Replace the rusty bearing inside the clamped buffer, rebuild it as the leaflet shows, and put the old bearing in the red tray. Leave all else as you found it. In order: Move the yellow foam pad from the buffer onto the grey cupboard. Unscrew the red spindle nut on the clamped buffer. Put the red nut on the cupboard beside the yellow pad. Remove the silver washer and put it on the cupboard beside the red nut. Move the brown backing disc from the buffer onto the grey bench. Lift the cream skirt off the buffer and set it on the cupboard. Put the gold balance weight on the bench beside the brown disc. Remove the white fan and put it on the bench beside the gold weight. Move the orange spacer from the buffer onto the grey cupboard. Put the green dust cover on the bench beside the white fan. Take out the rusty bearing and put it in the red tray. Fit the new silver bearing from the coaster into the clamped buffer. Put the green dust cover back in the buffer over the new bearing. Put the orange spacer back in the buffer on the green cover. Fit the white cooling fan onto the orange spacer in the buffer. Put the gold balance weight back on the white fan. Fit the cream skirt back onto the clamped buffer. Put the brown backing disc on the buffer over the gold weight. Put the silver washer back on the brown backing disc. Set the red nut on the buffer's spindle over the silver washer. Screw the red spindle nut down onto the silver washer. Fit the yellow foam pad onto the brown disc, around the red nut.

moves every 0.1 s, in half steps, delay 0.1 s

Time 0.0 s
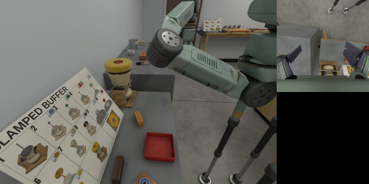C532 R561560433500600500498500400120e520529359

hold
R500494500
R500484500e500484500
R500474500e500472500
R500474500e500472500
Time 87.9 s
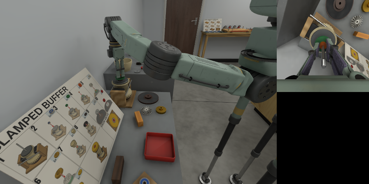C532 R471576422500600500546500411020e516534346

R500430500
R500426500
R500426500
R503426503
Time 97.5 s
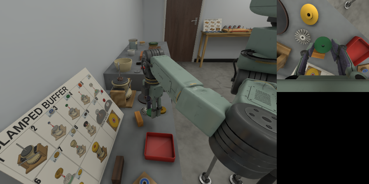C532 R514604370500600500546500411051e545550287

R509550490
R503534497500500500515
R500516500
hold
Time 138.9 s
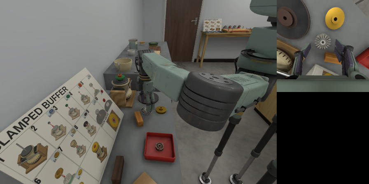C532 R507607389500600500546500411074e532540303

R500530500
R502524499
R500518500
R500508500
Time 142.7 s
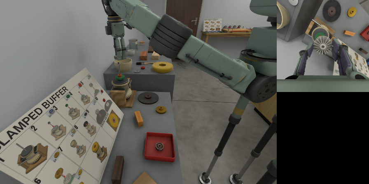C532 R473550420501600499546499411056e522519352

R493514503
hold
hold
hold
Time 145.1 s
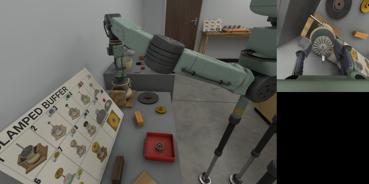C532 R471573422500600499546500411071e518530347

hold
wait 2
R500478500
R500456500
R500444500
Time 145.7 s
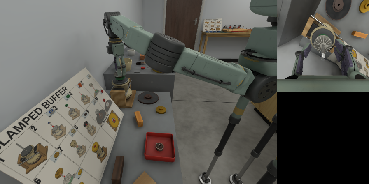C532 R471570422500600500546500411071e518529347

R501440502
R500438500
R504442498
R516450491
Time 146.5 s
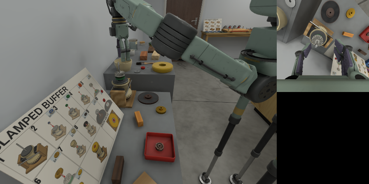C532 R480550417499600500546500411071e523518345

R580540454
R575560456
R568570461
R564576462
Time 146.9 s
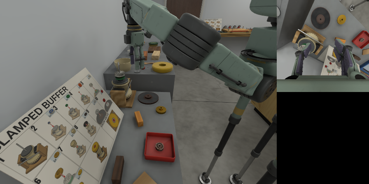C532 R497559407499600500546500411071e528518327

R561578464
R560582466
R556582468
R554584469
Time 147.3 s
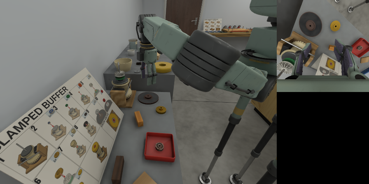C532 R510577399499600499546500411071e532524314

R554586469
R550584470e515526463
R547580472
R536564478
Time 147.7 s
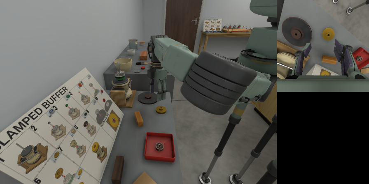C532 R522596393500600499546500411071e535531304

R528546484
R516526491
hold
hold
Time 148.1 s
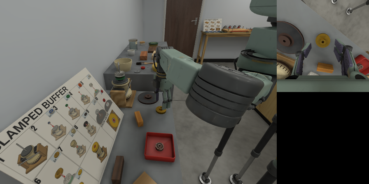C532 R527604390500600500546500411071e536535300

hold
R500516500
R500532500
R500538500
R500534500
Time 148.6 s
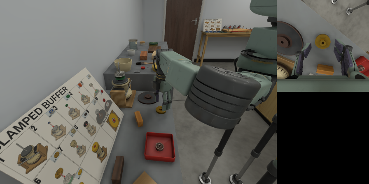C532 R526608390500600499546499411071e535537301

R500526500
R500518500
R500510500
hold
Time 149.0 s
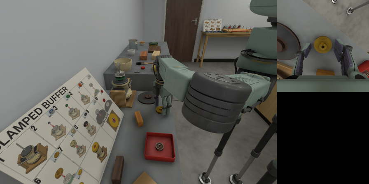C532 R526614390500600499546499411071e534539301

hold
R500498500500500500460
R500500500500500500460
R500500500500500500460
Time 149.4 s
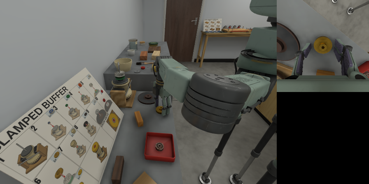C532 R527614390500600500546499411069e534540301

R500500500500500500460
R500500500500500500460
R500500500500500500490
R500500500500500500490
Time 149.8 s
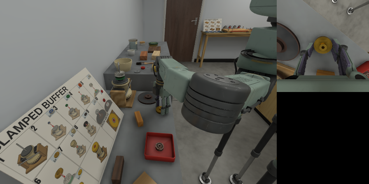C532 R527614390500600499546499411054e534540301

R500500500500500500490
hold
hold
R500490500
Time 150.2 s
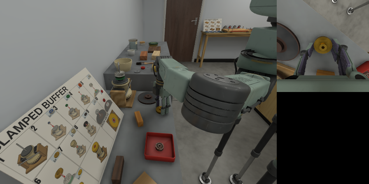C532 R527614390500600499546499411054e534540301

R498476501
R487446505
R476418514
R465404521
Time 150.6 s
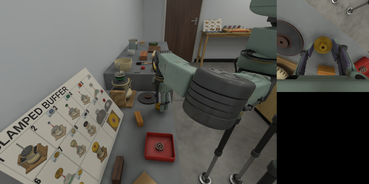C532 R525606391500600500546500411054e535537301

R459408526
R451406529
R450408530
R448408530
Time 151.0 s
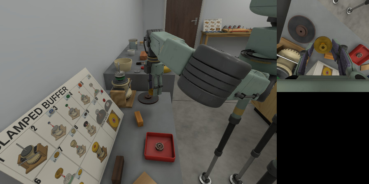C532 R515585396501600499546499411054e534529307

R446410531
R444412532
R444418532
R439420536
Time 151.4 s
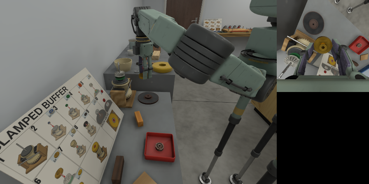C532 R503566403501600499546499411054e531522317

R434422538
R428434541
R421448544
R416474548
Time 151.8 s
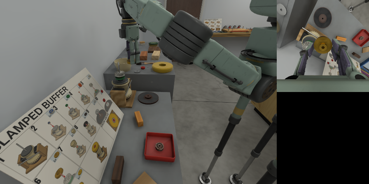C532 R488550412501600500546499411054e527517333

R416498548
R432518539
R452528526
R477524512
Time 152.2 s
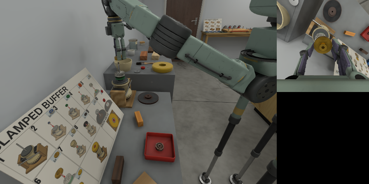C532 R472550421501600499546499411054e522519352

R493514503
hold
hold
hold
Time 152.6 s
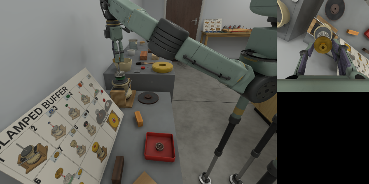C532 R471553422500600500546499411054e521521353

R501502497
R501504497
R502506499
R500508500
R500510500
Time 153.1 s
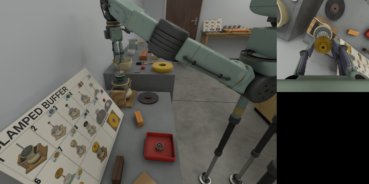C532 R471554422500600499546499411054e521521352

hold
hold
hold
R502524499
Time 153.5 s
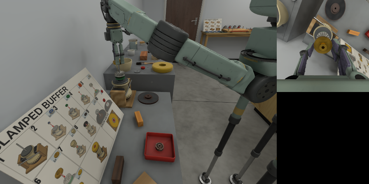C532 R471555422500600500546499411054e521522352

R500548500
R499556498
R500548500
R500534500
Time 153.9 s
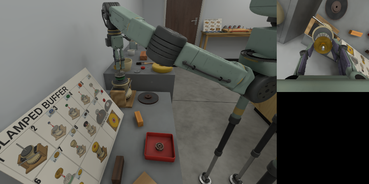C532 R471564422500600499546499411054e519525349

R500522500500500500515
R500510500
hold
hold
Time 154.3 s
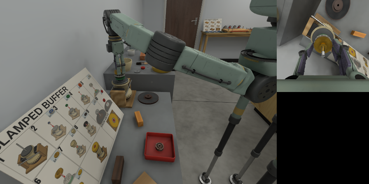C532 R471569422500600499546499411062e519528348

hold
hold
R500472500
R500446500
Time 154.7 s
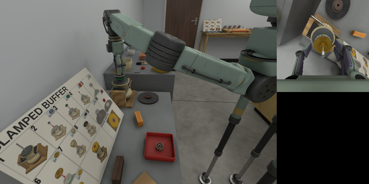C532 R471569421500600499546499411069e519528348

R502428499
R501430502500500500460
R502440514500500500460
R505460533500500500460
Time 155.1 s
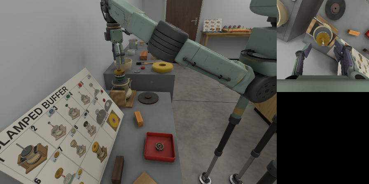C532 R471554422500600500546500411068e521522352

R508480560498500501460
R509498583498500501464
R511516595
R511530593
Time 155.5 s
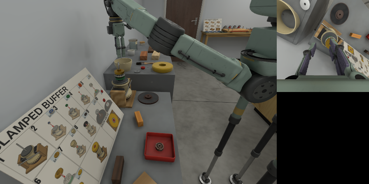C532 R473551436501600499546499411036e522521366

R510538591
R510544587
R509548585
R509550579
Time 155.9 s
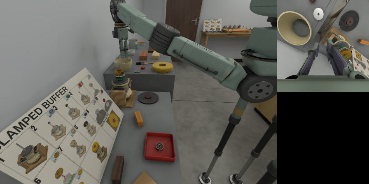C532 R475559456501600499546499411022e524525384

R506542562
R505528543
R503514523
hold
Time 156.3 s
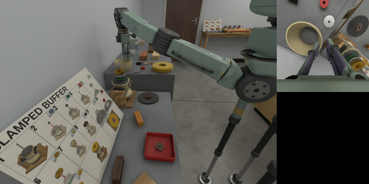C532 R476567468500600499546499411022e528531398

R498500501
hold
hold
R500516500
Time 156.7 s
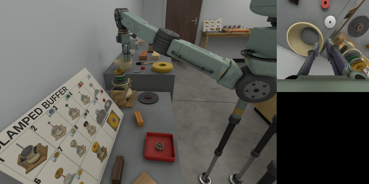C532 R476567468500600499546499411022e528531399

R500530500
R498534501
R500528500
R500524500
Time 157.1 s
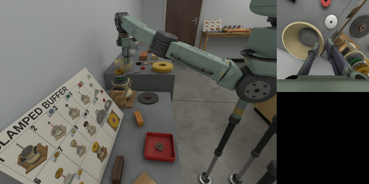C532 R476573468500600499546499411022e526533397

R500518500
R499510498
hold
hold
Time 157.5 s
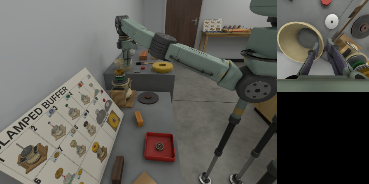C532 R476576468500600499546499411022e524535395

R501500502500500500478
hold
R500500500
hold
hold
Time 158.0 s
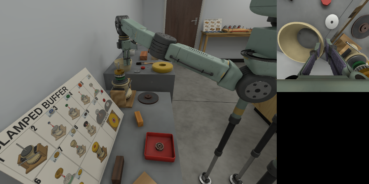C532 R476576468500600499546499411010e525535395

hold
hold
hold
hold
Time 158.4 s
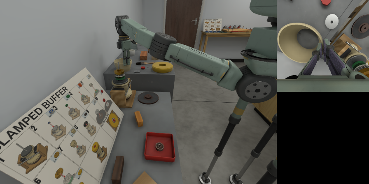C532 R476576468500600499546499411003e524535395

hold
R500490500
R501476497
R502450488
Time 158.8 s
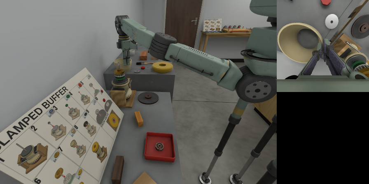C532 R476575468500600499546499411003e525535395

R500426478
R501412465
R500412454
R501420445
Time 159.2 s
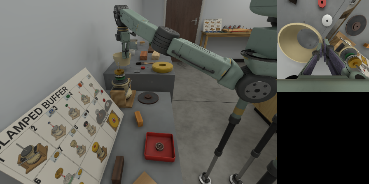C532 R476561464500600499546499411003e527528395

R502424436
R502436428
R503446419
R502458410e493468410
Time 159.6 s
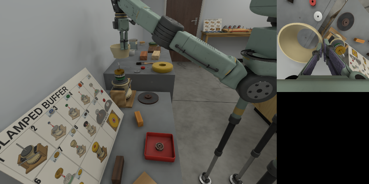C532 R477545450500600499546500411003e527520384

R501468404e496472402
R503480403
R501490404
R500498402
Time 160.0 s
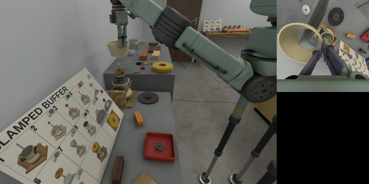C532 R477538430499600499546500411003e525514363

R502506406
R502518428
R500528454
R500524478
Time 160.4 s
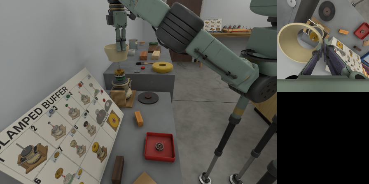C532 R478539411499600499546500411003e526513344

R500512494
hold
hold
hold
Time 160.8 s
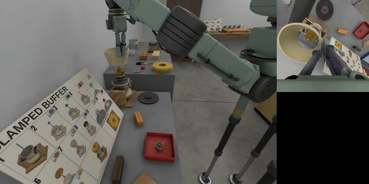C532 R478542408500600499546499411003e526515340

R503518501503500501500
R504538500
R502554499503500501500
R500562500
